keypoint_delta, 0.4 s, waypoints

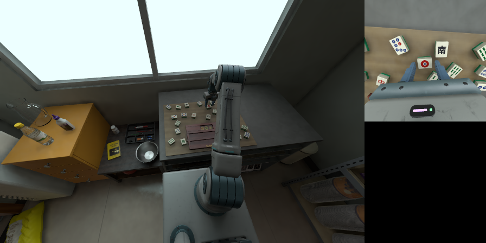R 217 687 698, 0 100 0, 96 0 27, 50. Base. Camera 735, 0 79 61, 100 0 0

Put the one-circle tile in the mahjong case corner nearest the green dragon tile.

R501514500543501513456501488 B500500500
